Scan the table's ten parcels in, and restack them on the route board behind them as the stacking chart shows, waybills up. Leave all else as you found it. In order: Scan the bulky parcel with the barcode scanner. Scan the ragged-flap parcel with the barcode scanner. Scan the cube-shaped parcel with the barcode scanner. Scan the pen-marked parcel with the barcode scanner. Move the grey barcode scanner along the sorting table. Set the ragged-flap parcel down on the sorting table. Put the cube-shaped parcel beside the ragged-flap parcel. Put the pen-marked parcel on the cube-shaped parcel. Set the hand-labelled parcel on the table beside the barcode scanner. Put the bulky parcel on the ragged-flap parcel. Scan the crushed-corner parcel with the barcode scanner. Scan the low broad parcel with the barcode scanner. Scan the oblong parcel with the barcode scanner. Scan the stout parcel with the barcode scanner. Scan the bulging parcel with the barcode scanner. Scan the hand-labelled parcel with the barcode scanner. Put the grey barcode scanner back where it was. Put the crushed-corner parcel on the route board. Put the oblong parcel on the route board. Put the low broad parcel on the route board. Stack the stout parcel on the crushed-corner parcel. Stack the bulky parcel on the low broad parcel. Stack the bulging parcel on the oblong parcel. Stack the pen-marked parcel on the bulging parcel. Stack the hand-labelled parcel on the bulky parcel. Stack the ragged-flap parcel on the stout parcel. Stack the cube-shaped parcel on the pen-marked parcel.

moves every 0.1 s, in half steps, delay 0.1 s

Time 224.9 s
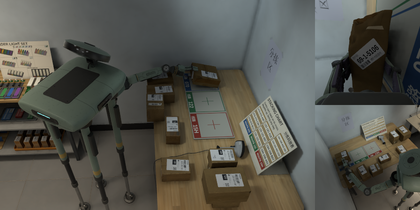C544 R573835698597523504477597498077e430829660

hold
R506504498499500509516
R510508498501500517529
R516518497499500524500
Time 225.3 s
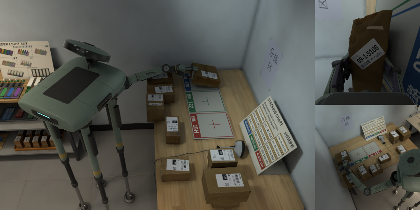C544 R574834697596527504473596498078e432825661

R522520499498500527538
R522516499499500524500
R516512502500498520500
R498508501499498513500
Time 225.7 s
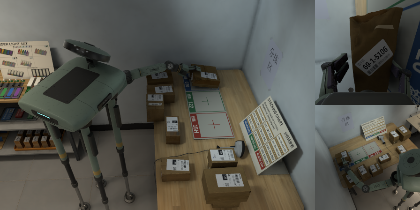C544 R577838697591542504458591498105e437817663

R482500499
R474498500
R473498498499502503500
R473500498
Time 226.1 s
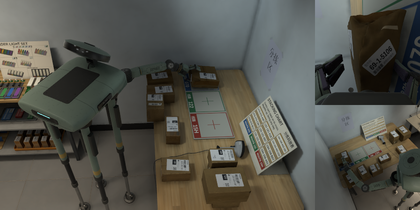C544 R574839697588547504453588498119e435814664

R476498499
R485500500
hold
hold
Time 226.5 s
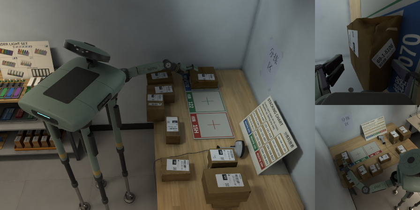C544 R570839697588548504452588498119e432815664

hold
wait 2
R501500502
hold
hold
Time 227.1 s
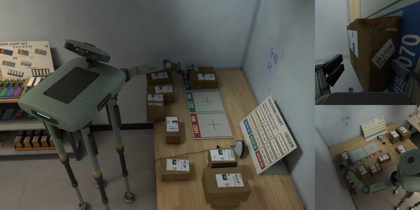C544 R570839697588548503452588498119e432815664

hold
R482490499
R464476498
R459456500
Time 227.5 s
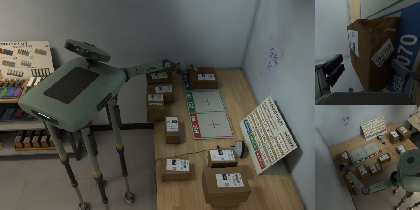C544 R568838697588548504452588498119e430814665

R464442498
R473442498
R481454497
R489476500
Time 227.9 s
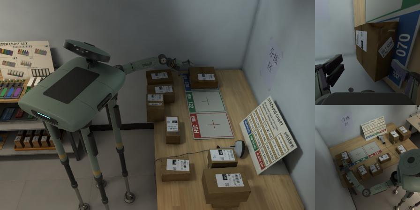C544 R560826697588548504452588497119e422808667

R496492500
R500500500
hold
hold
B496498500
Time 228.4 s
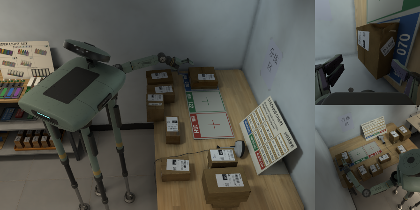C544 R560824697588548503452588498119e421807667

B489493500
B479488500
B470483500
B463479500
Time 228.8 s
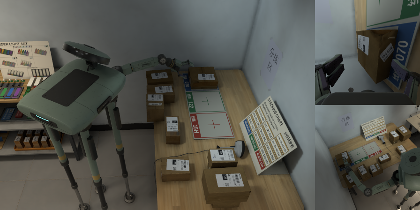C544 R560825690588548503452588497119e421807661

B457475500
B451471500
B447470500
B444468500
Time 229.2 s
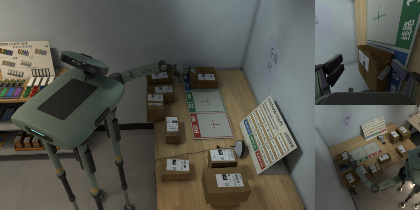C544 R561824667588548503452588498119e422808640

B442467500
B441466501
B441467501
B443467500
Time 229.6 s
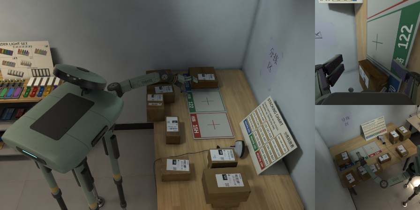C544 R562824638588548504452588498119e423807611

B447469500
B451472500
B456475500
B463479500
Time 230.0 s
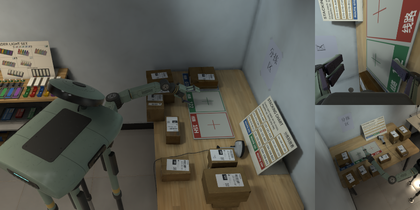C544 R563824611588548504452588498119e425807584

B470483500
B479488500
B488493500
hold
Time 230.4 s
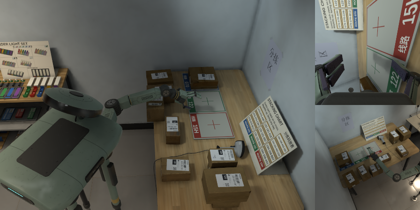C544 R564824598588548504452588498119e425807569

hold
hold
hold
hold
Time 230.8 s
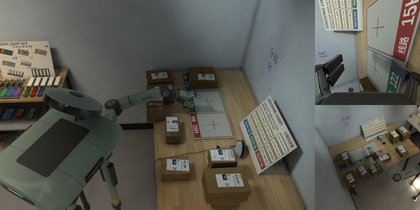C544 R564824598588548504452588497119e425807568

hold
R498496501500500500493
R491476504501500497500
R480450509500500496500
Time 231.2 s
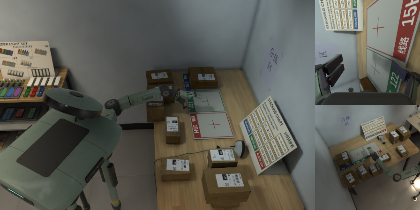C544 R564824598588548504452588498118e425807568

R470426515499500494500
R464408518501500493500
R462404518501500491500
R458406520501498491500
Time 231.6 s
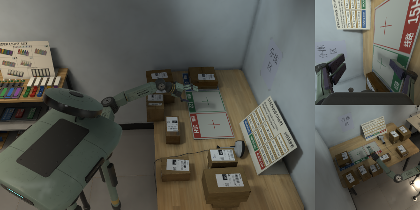C544 R557807601590544504456590498112e420803568

R447412525501498491500
R435424530501500491500
R423450538500500489500
R411472542500500489500
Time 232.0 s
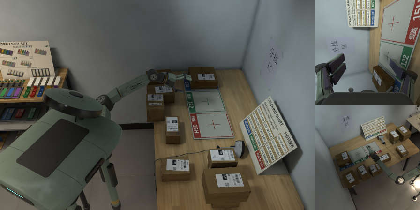C544 R544789607593537505463593498112e412798568

R404488545501500491500
R402496546501500491500
R404502545501500491500
R402502546501500491500
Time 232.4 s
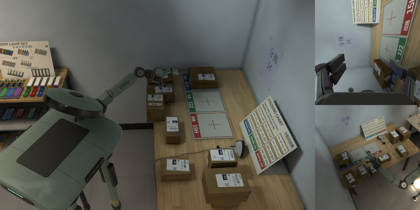C544 R524786616595531506469595498112e400804566

R406500545499500492500
R404500545499500492500
R404502545501500493500
R402504546501498493500
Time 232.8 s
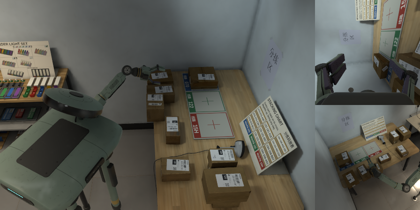C544 R500787628597524507476597498112e389812561

R407508542501498491500
R409520541500500489500
R424546537501500491500
R435574532501500491500
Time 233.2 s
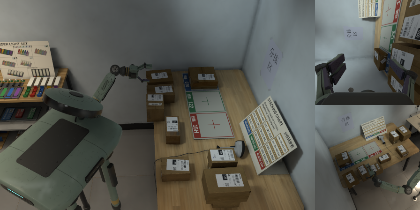C544 R481791637598517508483599499112e385818558

R455590522501500491500
R468600516501498491500
R474602511499498492500
R476602510499500492500
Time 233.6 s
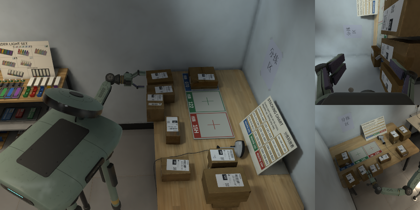C544 R473809640599510508490599499112e385828554

R476606510501500491500
R477604512501500493500
R477598512501500493500
R476596510499498494500
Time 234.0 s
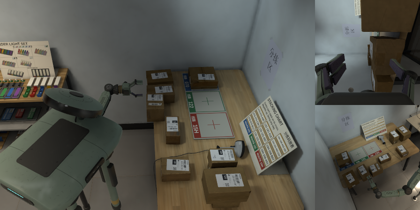C544 R468832643600504508496600500112e388839550

R482582508499498494500
R487558506
R494528502
R498508501500500500500
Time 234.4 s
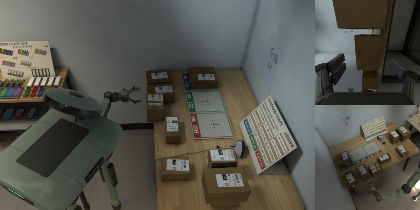C544 R464847644600500509500600500112e392844549

hold
hold
R524498505
R545498509
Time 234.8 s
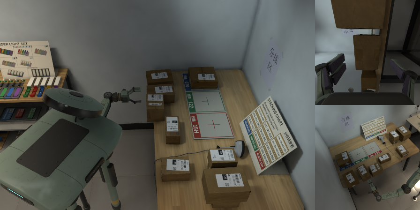C544 R466847645600500509501600500112e393843549

R553498508
R551496507
R544498505500500500500
R537500504
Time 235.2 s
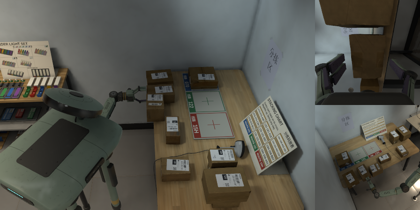C544 R476847646600500509500600500112e398843551

R532500504
R528498503
R518498501
hold
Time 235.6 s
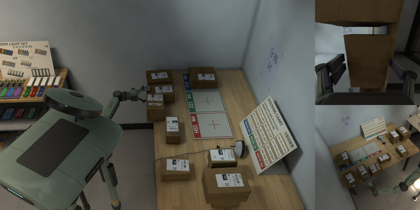C544 R482847646600500508500600500112e402842553

hold
R500502500500500500473
hold
R500500500
hold
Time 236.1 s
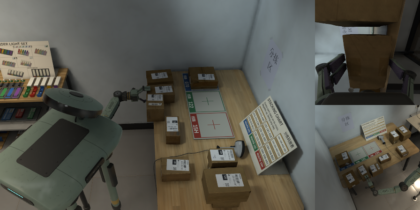C544 R482847646600500509500600500107e402842553

hold
hold
hold
hold
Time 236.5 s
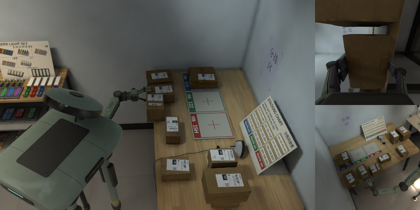C544 R482847646600500509500600500090e402842553

R500500500500500500492
hold
hold
hold
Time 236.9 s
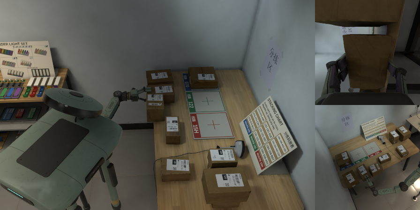C544 R482847646600500509500600500090e402842553

hold
R498488501
R497476499
R496458500
R493444499
R495426498
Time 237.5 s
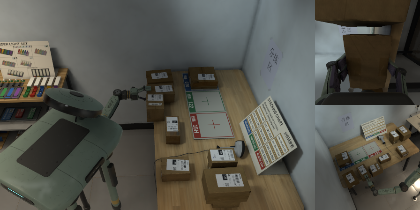C544 R482843647600502509498600499090e400841553

R495412498
R496394500
R499392498501502497500
R505388496500502500500
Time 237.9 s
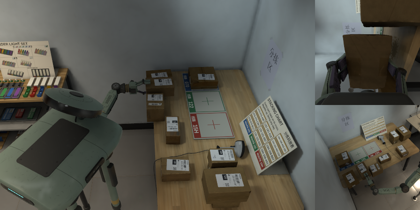C544 R481826647600502509498600499090e396836555

R512392488501500502500
R534412472501500502500e495478509
R559432455500502500500
R579462440500502500500
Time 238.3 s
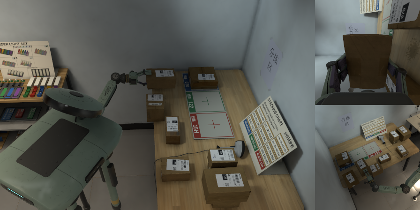C544 R484804644599507508493600499090e392826558

R584486436502502499500
R586496433500504500500
R586496433
R586496433500502500500
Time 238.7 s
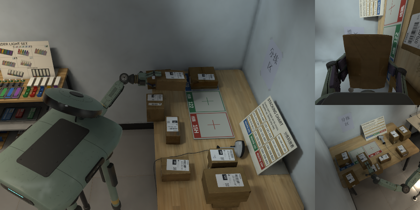C544 R502800630599511507489599499090e393827558

R586498433500502500500
R585496433500502500500
R586496433500502500500
R586496433500502500500
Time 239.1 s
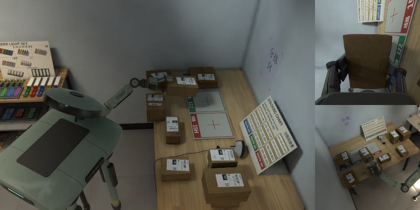C544 R521800616599514507486599498090e395825559

R585496435500502500500
R585496435501502502500e540474518
R587496434
R585496435500502500500
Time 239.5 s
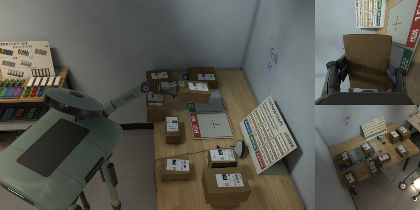C544 R543800599598519506481598498090e404816564

R584496436500502500500
R585494433501502502500
R588498432501502502500
R584514438500502500500
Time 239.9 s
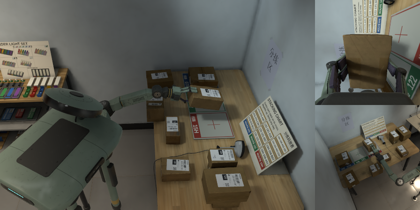C544 R562800585597523506477597498090e417806568

R571538448500502500500
R546568465501502502500
R523586483501502502500
R507580497e503542492
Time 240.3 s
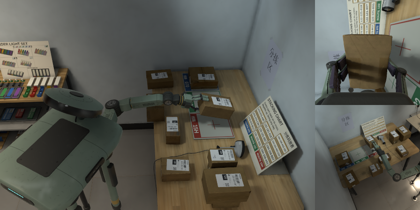C544 R575811574596526504474596498090e427812567

R502558499500500500500e502526495
R498528501e500520496
R498504501
hold
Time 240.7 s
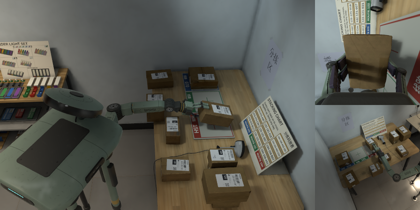C544 R576822574596529504471596498090e427815566

hold
R498496501499500494500
hold
R505506502
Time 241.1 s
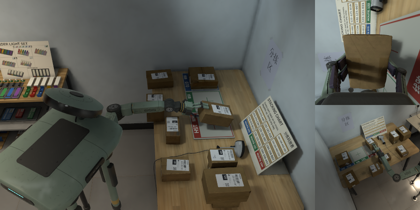C544 R576822574596528504472596498090e427816566

R518522501502500495500
R522532501501500493500
R520532500499500494500
R513522501
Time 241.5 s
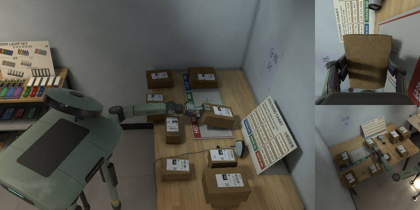C544 R579828575596526504474596498090e430819565

R508516499
R502508499
R500500500
hold
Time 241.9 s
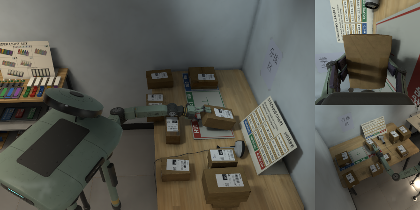C544 R581832575596526504474596498090e432821564

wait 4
R497494499
Re497492503
hold
hold
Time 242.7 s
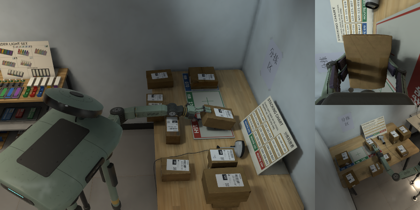C544 R581832575596526504474596498090e432820564

hold
R504506500501500506515
R511514500500500515528
R517526499499500522500
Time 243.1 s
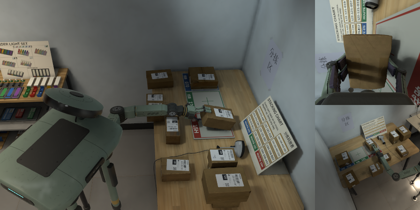C544 R581832575596529504471596498090e432818565

R520532500499500524524
R513526501500500520500
R500520500500500515500
R485510500499500509500
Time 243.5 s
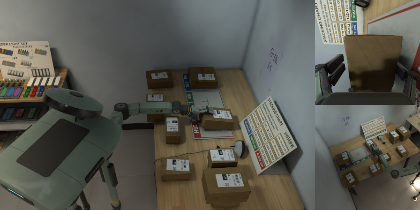C544 R585838575590543503457590498119e439812565

R478502499500500504500
R476498499
R474498500
R473498498499500503500
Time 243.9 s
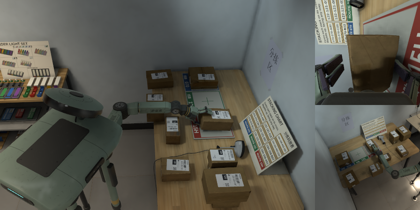C544 R581839575588547503453588498120e437811565

R476500499500500504500
R486498497
hold
hold
